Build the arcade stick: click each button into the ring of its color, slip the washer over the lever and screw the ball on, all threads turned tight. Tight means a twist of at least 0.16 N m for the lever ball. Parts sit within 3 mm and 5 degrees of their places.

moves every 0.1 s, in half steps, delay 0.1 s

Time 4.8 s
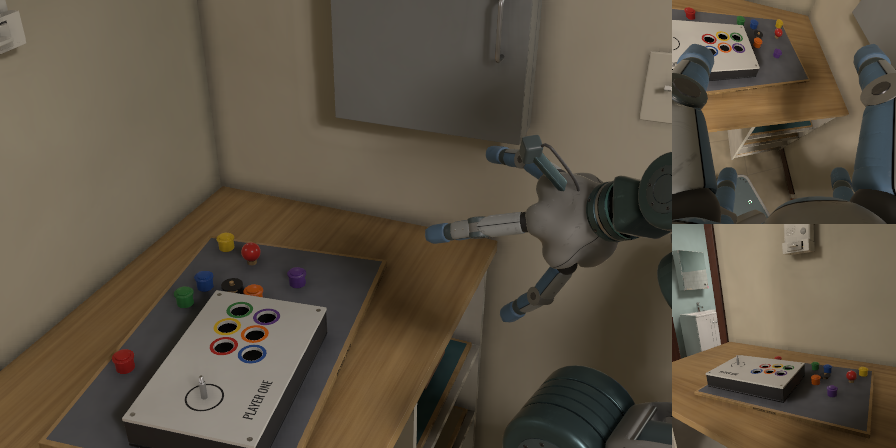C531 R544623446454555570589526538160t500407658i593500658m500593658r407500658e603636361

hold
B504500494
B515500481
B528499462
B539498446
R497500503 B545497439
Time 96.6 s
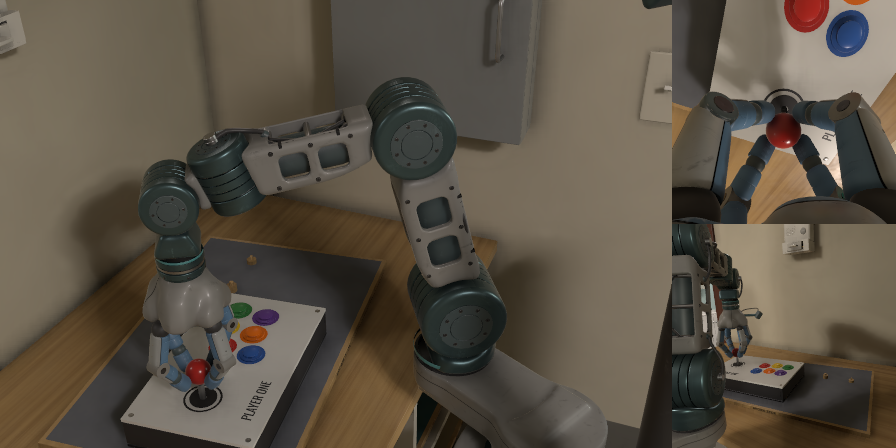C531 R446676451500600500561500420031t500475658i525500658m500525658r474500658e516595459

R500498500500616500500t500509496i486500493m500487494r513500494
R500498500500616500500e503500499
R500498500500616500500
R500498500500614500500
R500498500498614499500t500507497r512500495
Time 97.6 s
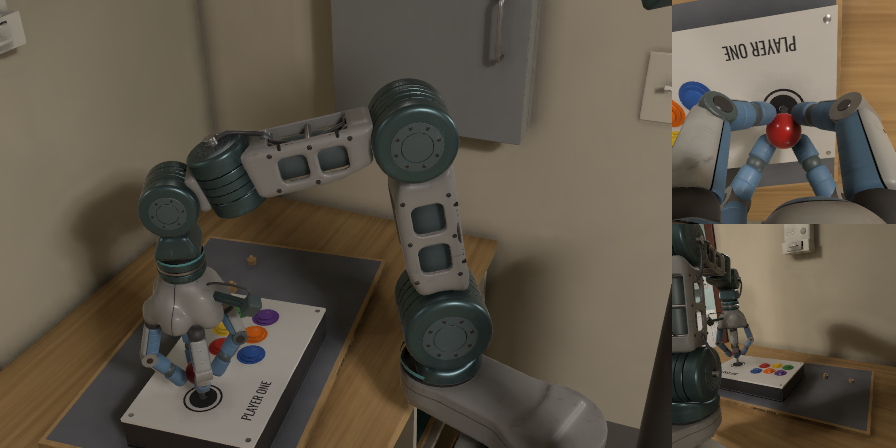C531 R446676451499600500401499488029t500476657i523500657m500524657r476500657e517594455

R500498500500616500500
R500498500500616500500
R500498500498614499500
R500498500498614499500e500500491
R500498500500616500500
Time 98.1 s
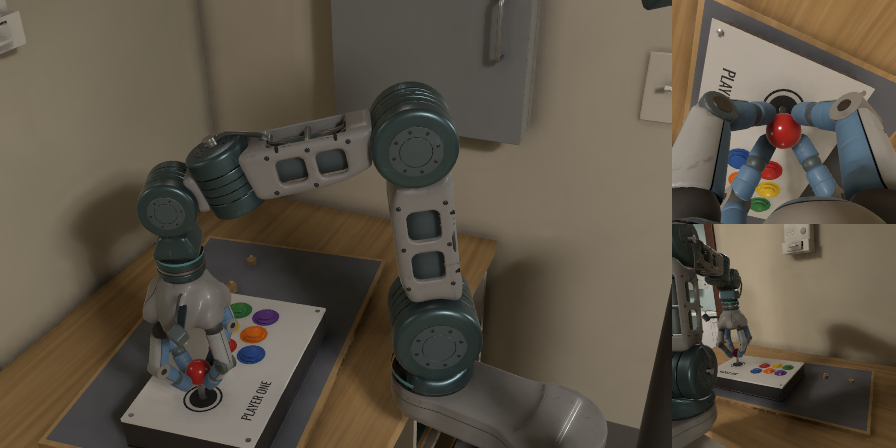C531 R446676451499600499439500579029t500476657i523500657m500524657r476500657e517594451

R502498501500616500500
R500498500500616500500
R500498500498614499500
R500498500498614499500
R501498498500614500500t500506498i490500496m500491497r509500497
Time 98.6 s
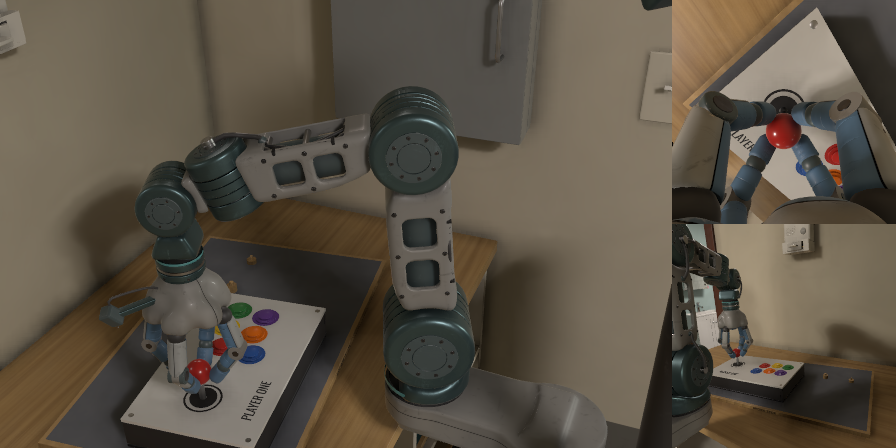C531 R446676451500600499538501592029t500476657i523500657m500524656r476500657e516594446

R501498498500616500500t500502499i497500499m500497499r503500499e501498483
R501498498500608500500t500499500i501500500m500501500r499500500
R500498500500568500500t500497500i503500500m500503500r497500500
R500498500500526500500t500496500i504500500m500504500r496500500
hold
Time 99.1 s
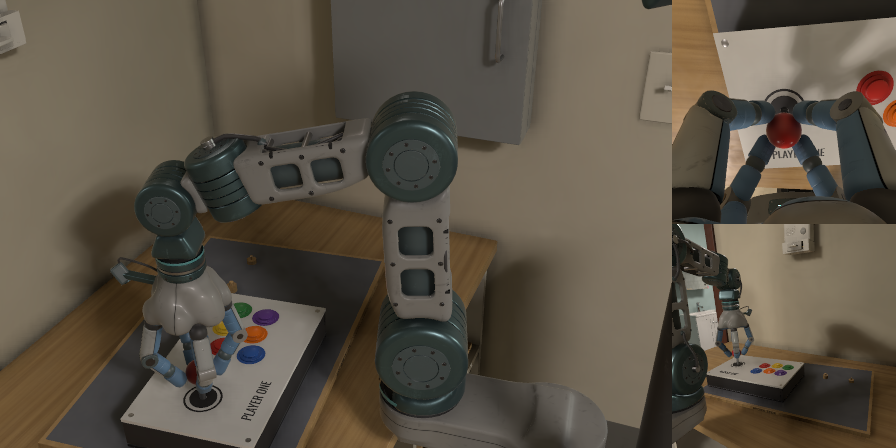C531 R446676451499600500594501534034t500474657i526500657m500527657r474500657e516593443

Ri503500500
Rt500498500i503500500m500502500r498500500
R501500498500474500500m500502500
R500500500500430500500r498500500
R500500500500398500500
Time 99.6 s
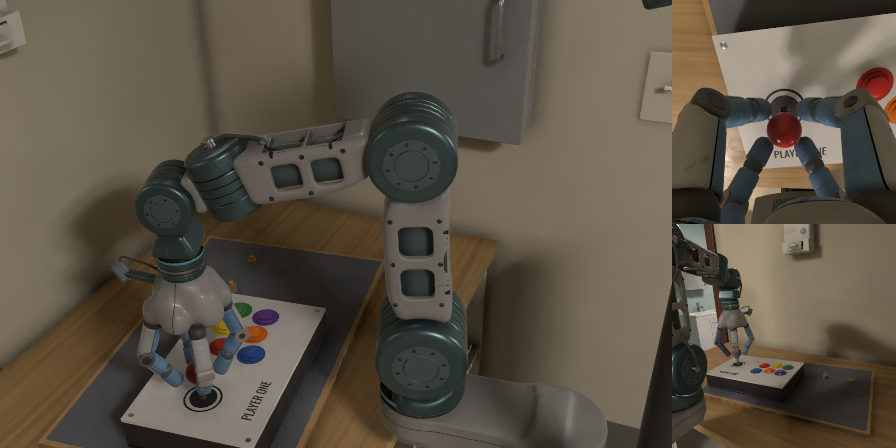C531 R446676451499600499589501546040t500470657i530500657m500530657r470500657e516593444

R501500503500388500500
R502500501502386501500m500501500
R500500500502384501500
R498500499500384500500t500499500
R500500500500386500500
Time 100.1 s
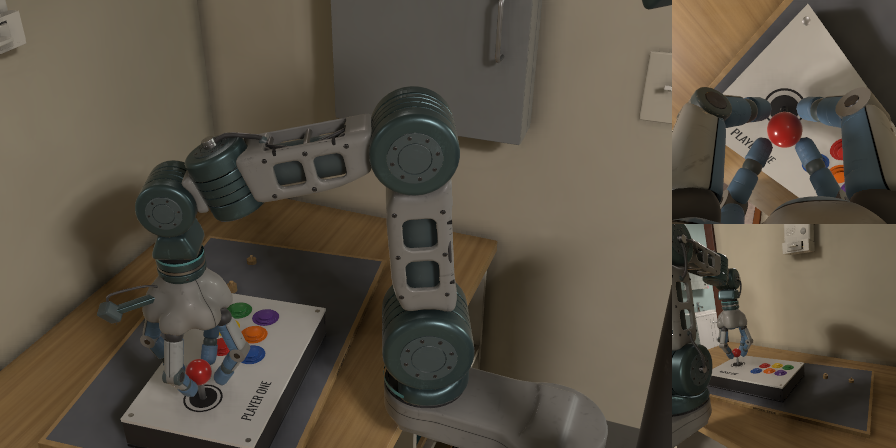C531 R446676451499600500517500599042t500470657i531500657m500531657r469500657e517594448

R502500501500386500500
R500500500500386500500
R499500502500386500500
R499500502500384500500e501502522
R500500500500384500500
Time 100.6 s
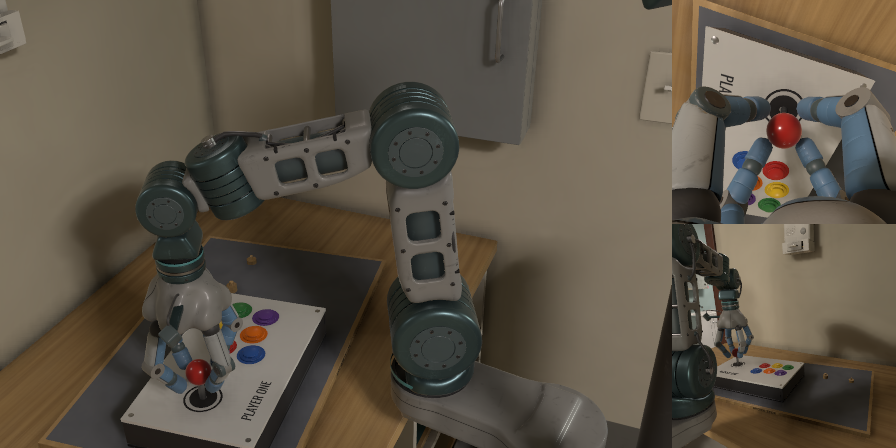C531 R446676451499600500417500556043t500469657i531500657m500531657r469500657e517594453

R500500500500386500500
R501500498500386500500
R500500500500386500500
R500498500500384500500
R500500500500384500500
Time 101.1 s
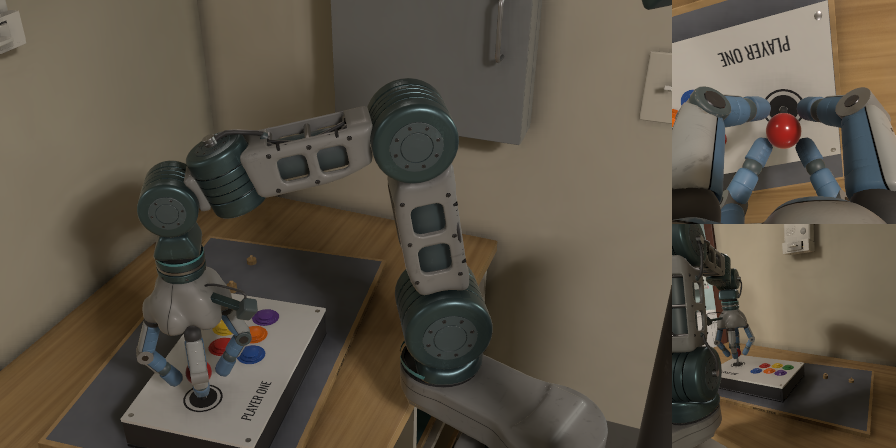C531 R446676451500600500410499456043t500469657i531500657m500531657r469500657e517594456

R500500500500386500500
R500500500500386500500
R500500500500386500500
R500500500499384502500
R500500500499384502500
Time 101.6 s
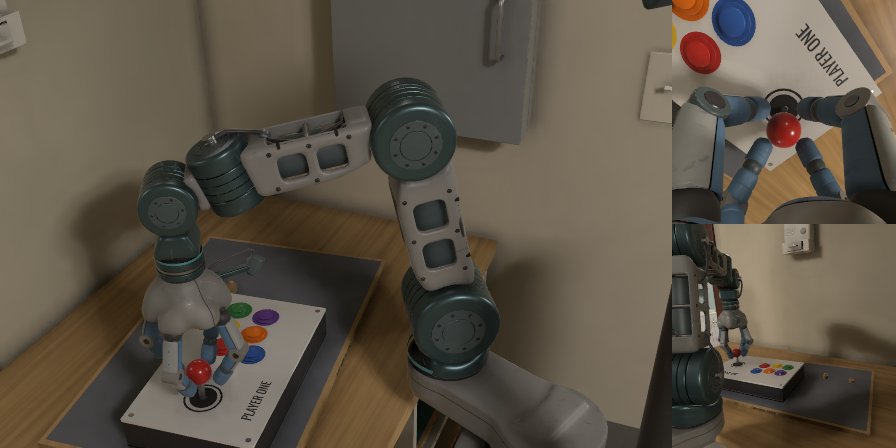C531 R446676451500600499493499400043t500469657i531500657m500531657r469500657e516595459

R502500501502386501500
R500500500502386501500
R500500500500386500500
R500500500499386502500t500509500i495500500m500496500r504500500
R500500500499384502500
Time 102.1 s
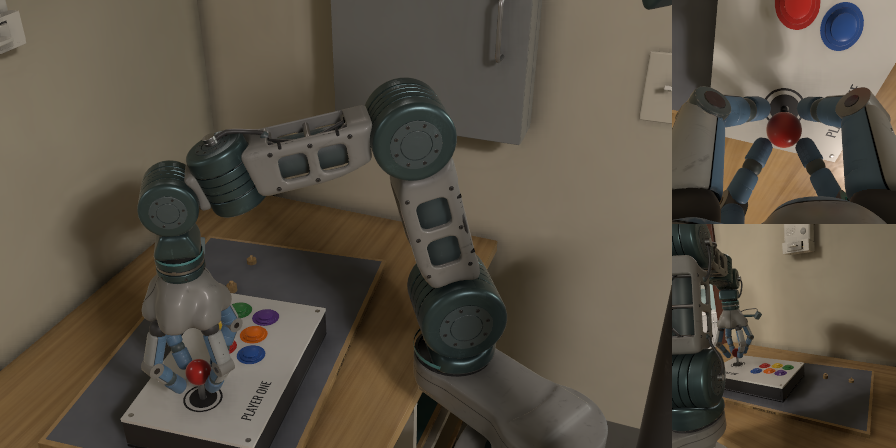C531 R446676451500600499582500443043t500469657i531500657m500531657r469500657e516596460

R500498500502434501500t500504500
R500500500500524500500t500499500i495500500m500496500r504500500
R501500498500590500500t500498500i496500500m500496500r504500500
R501500498500612500500i499500500m500496500r504500500
R500500500500616500500t500501500i498500499m500499500r501500500
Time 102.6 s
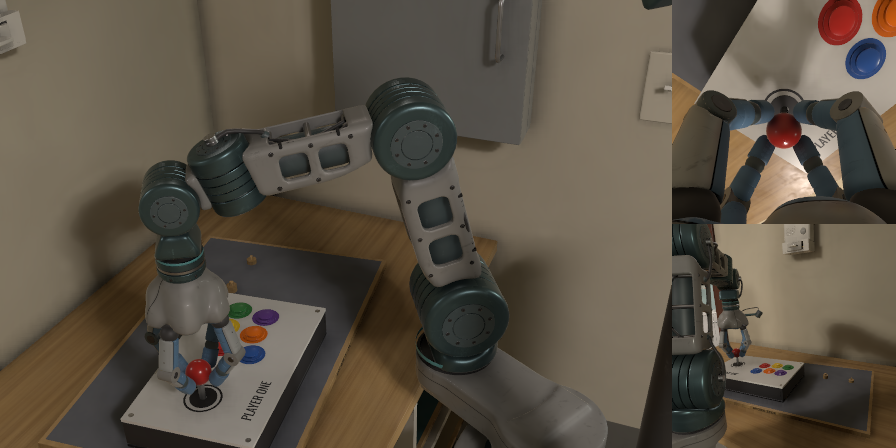C531 R446676451499600500582500443033t500473657i525500658m500526657r474500657e517595459

R500500500498616499500t500504499i493500497m500495498r505500498
R500500500498616499500t500508497i487500494m500490495r510500495e500500500
R500500500500616500500t500509496i485500493m500487494r513500494
R500498500501616498500
R500498500498614499500
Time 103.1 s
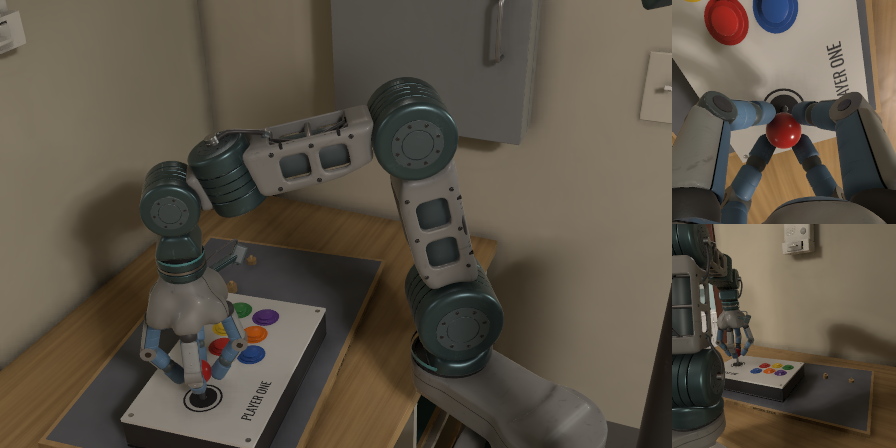C531 R446676451499600500491500400029t500476657i524500657m500524657r476500657e517595458

R500498500498614499500m500489495
R500498500500616500500
R500498500501616498500
R500498500498614499500
R500498500498614499500
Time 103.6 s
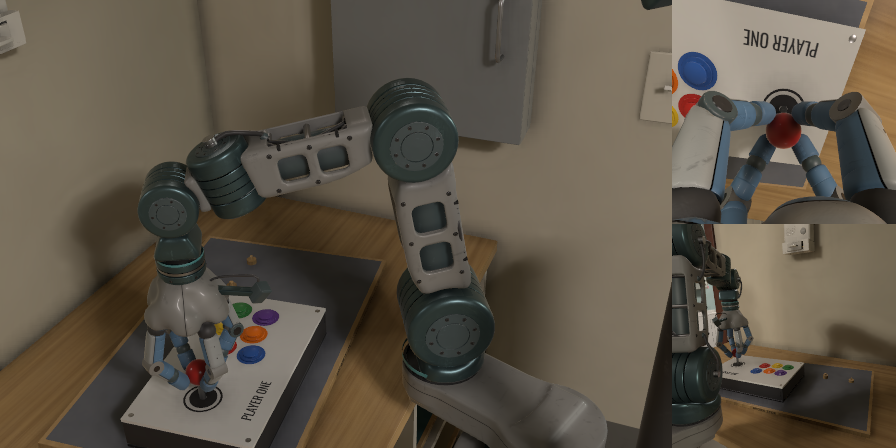C531 R446676451499600500409499458029t500476657i524500657m500524657r476500657e517594456

R502498501500616500500
R500498500500616500500
R500498500498614499500e501500494
R500498500498614499500
R502498501500616500500
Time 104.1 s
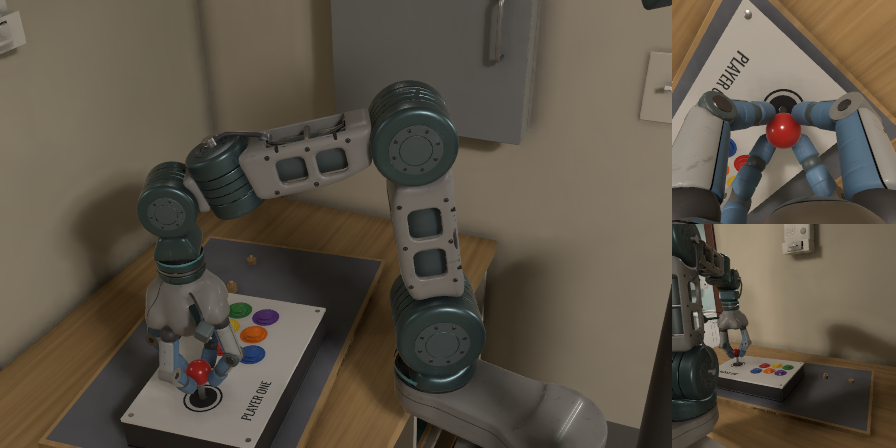C531 R446677451499600499418500557029t500476657i524500657m500524657r476500657e516594453

R501498498500616500500
R500498500498614499500
R500498500498614499500
R501498498500616500500
R501498498500616500500e502498486
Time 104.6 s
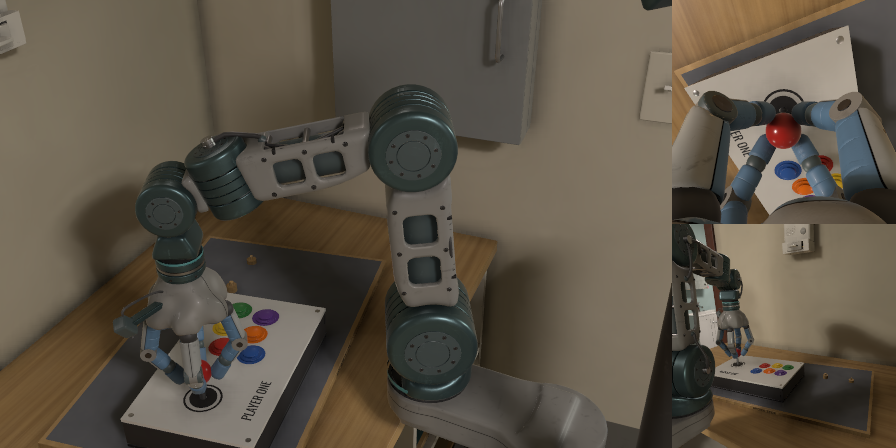C531 R446677451500600499508501600029t500476657i524500657m500524656r476500657e516594448

R500498500500614500500
R500498500500614500500t500504499i493500498m500494498r506500498
R501498498500616500500t500501500i501500500m500501500r501500500
R500498500500590500500t500498500i502500500m500502500r498500500
R500498500500546500500t500496500i504500500m500504500r496500500
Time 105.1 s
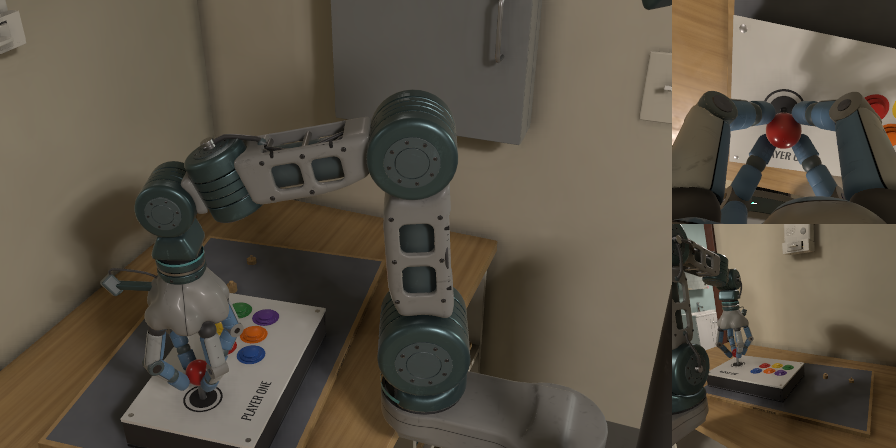C531 R446676451499600500590501544031t500475657i525500658m500525657r475500657e516594443

hold
hold
Rt500498500i503500500m500502500r498500500
R500500500500492500500m500502500r498500500
R500500500500454500500r498500500
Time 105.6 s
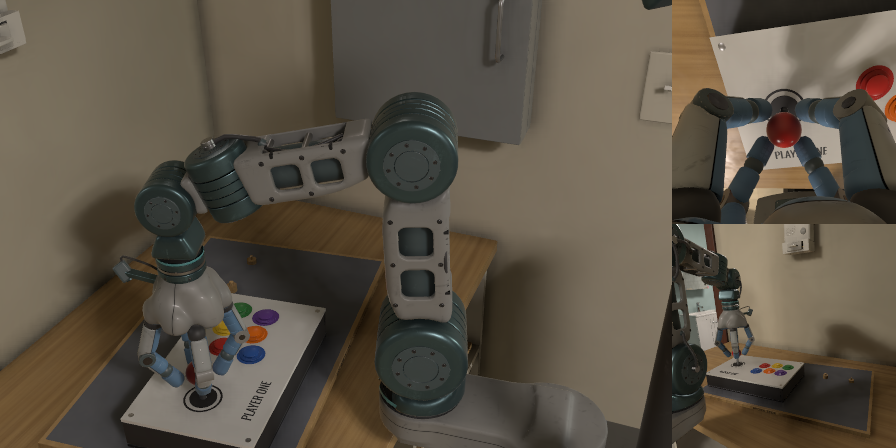C531 R446676451499600500594501534039t500471657i529500658m500529657r471500657e516594443

R500500500500410500500t500499500m500502500
R500500500500388500500i501500500
R500500500500386500500
R500500500500386500500e503500526
R500500500500384500500
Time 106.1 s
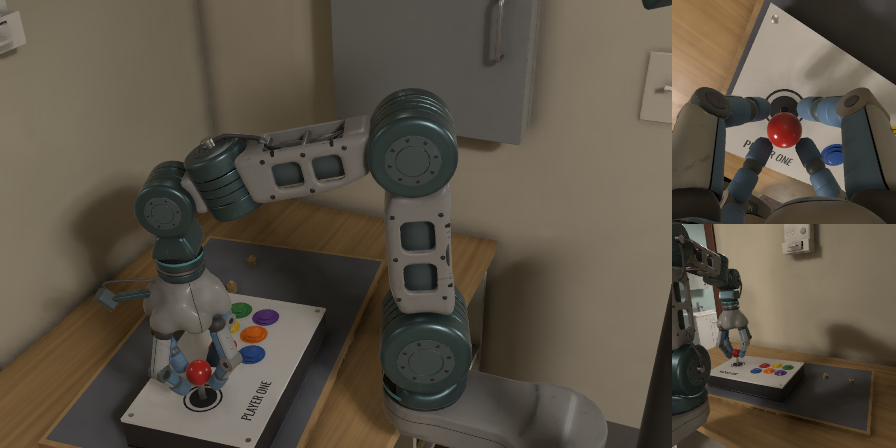C531 R446676451500600500537500593042t500469657i531500658m500531657r470500657e516594448

R502500501500384500500
R500500500499386502500
R500500500499386502500
R499500502500386500500
R500500500500386500500
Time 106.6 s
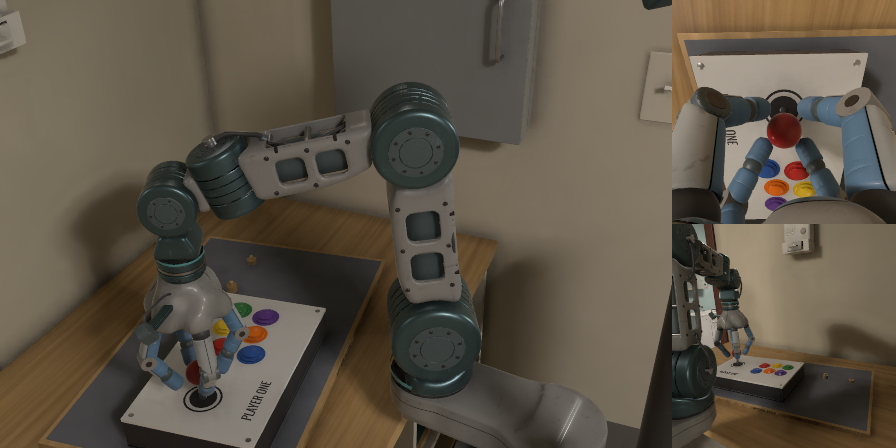C531 R446676451499600499438500579042t500469657i531500658m500531657r470500657e517594452

R500500500500384500500
R500498500500384500500
R500500500500386500500
R500500500500386500500
R500500500501386503500
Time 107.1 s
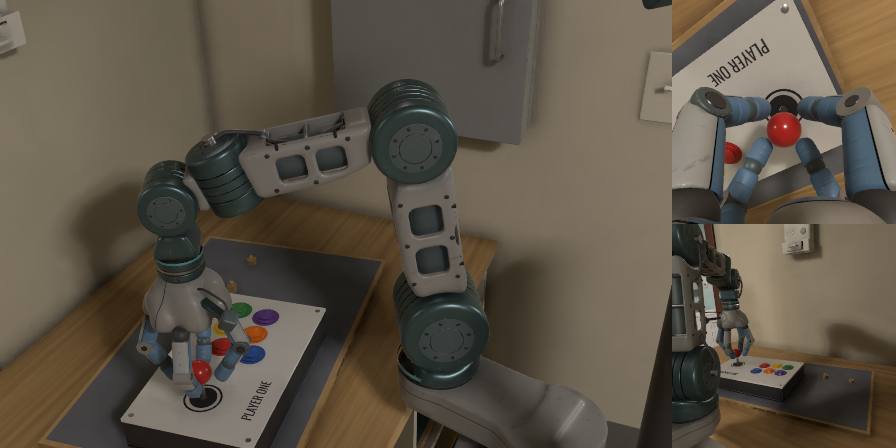C531 R446676451500600499401500486042t500469657i531500658m500531657r470500657e516594456

R500500500501384503500
R500500500500384500500
R500500500500386500500
R500500500500386500500
R502500501502386501500
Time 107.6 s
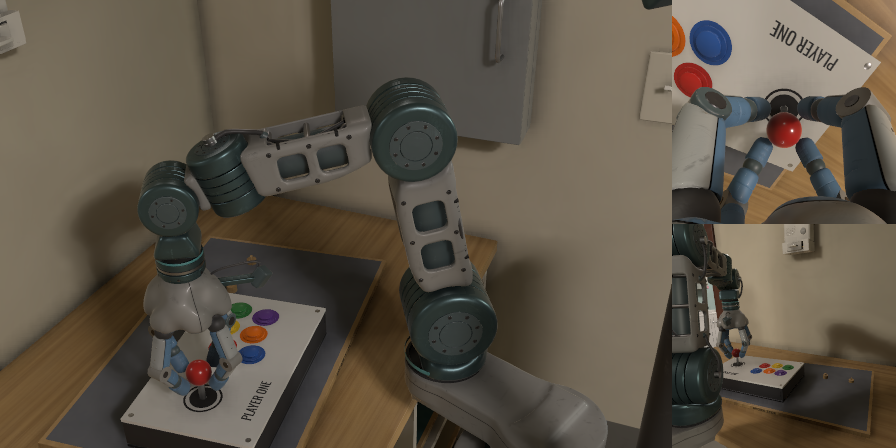C531 R446676451499600499462499407042t500469657i531500658m500531657r470500657e516595458

R500500500502386501500
R500500500500384500500
R500500500500384500500t500504501i495500500m500495501r504500501
R500500500500386500500m500491501
R500498500499400502500t500504500i495500500m500496500r505500500
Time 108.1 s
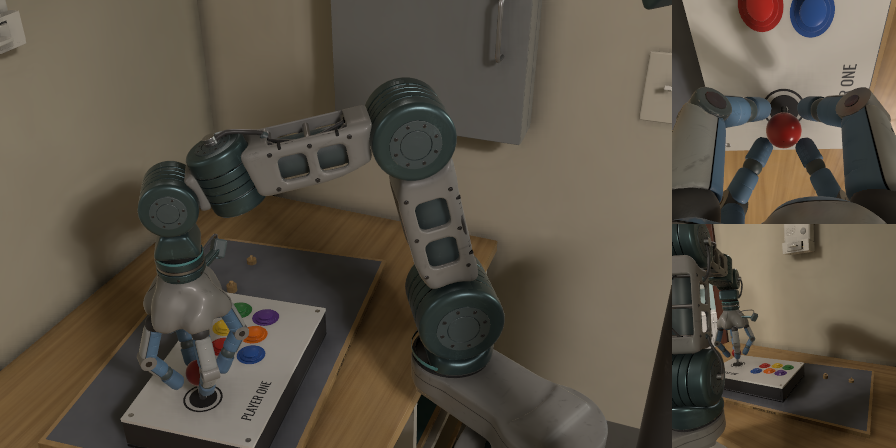C531 R446676451500600500561500421039t500471658i529500658m500529657r471500658e516595459

R500500500499478502500t500506500i495500500m500494500r506500500
R500500500500562500500t500502499i498500499m500497499r503500499
R500500500500606500500t500505498i494500497m500492497r507500497
R500500500500616500500t500507496i489500494m500487494r512500494e500500500
R500500500500616500500t500509496i487500494m500485493r513500494
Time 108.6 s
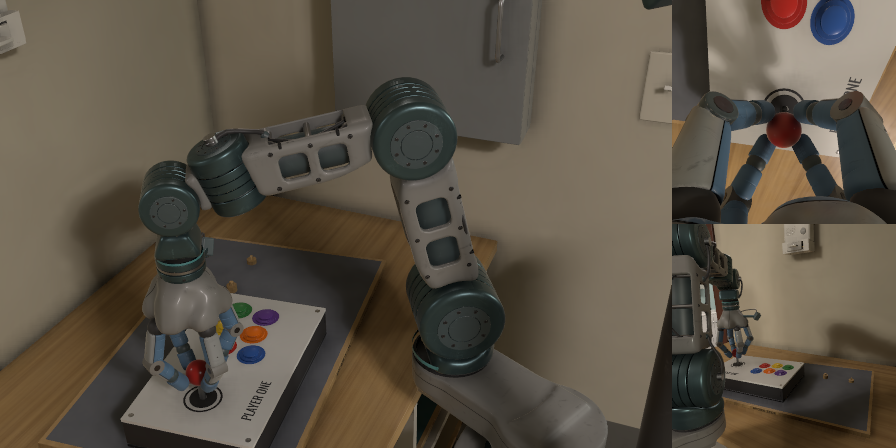C531 R446676451499600499543500410030t500475657i525500657m500525658r475500657e517595459

R500498500498616499500
R500498500498616499500
R500498500499616497500
R500498500501614498500
R500498500500614500500
